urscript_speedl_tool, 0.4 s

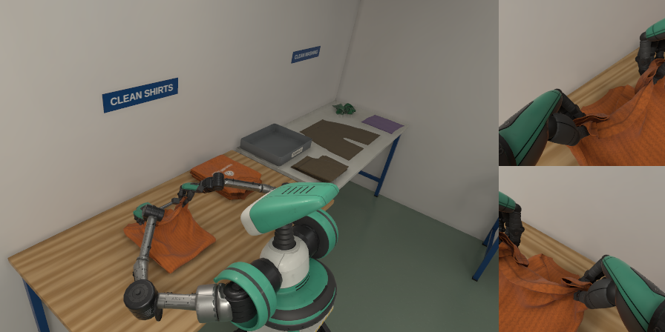R -195 1018 1313, -34 93 -10, -82 -25 51, 0, tips 14 37 126, 21 52 126, 5 51 126, -13 47 122, -28 49 110. L -303 1018 1177, 4 95 30, 64 21 -74, 1, tips 15 -35 125, 20 -51 126, 3 -51 126, -13 -48 121, -28 -49 109. Base. Camera 1964, 6 51 86, 99 -11 0

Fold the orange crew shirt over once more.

speedl(in_tool([-0.016, 0.015, 0.030, 0.12, 0.01, 0.04]), a=5) # right
rq_move(254) # right
set_thumb([0.000, 0.000, 0.000]) # right
set_index([0.000, 0.000, 0.000]) # right
set_middle([0.000, 0.000, 0.000]) # right
set_ring([0.000, 0.000, 0.000]) # right
set_little([0.000, 0.000, 0.000]) # right
speedl(in_tool([-0.006, -0.020, 0.030, -0.12, 0.03, -0.03]), a=5) # left
rq_move(255) # left
set_thumb([0.000, 0.000, 0.000]) # left
set_index([0.000, 0.000, 0.000]) # left
set_middle([0.000, 0.000, 0.000]) # left
set_ring([0.000, 0.000, 0.000]) # left
set_little([0.000, 0.000, 0.000]) # left
set_base([0.000, 0.000, 0.000])
